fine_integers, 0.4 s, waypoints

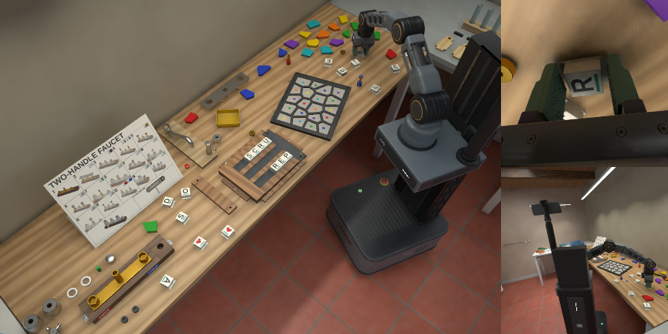R -22 -578 23, 1 0 -100, -96 29 -1, 45. Base. Camera 1080 772 1419, -20 -54 -82, -93 37 -1
-2227,-57845,2297,-18716,25206,-120,4504,0,0,0

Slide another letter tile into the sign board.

-2235,-57818,2307,-18715,25224,-149,2098,-8,-1,-1
